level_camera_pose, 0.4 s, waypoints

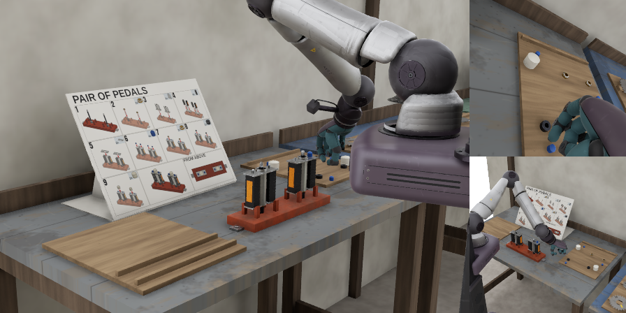R 243 398 1541, -1 100 0, -28 0 96, 11, tips 18 28 106, 17 66 107, 7 44 74, -10 41 66, -21 39 59. Base. Camera 1261, 0 24 97, 100 -1 0
R561600635499600500472500596011t500500500i500500500m500500500r500500500l500500500 B500500500

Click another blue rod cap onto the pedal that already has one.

R566607646500600500486500599011m500500499l499500500
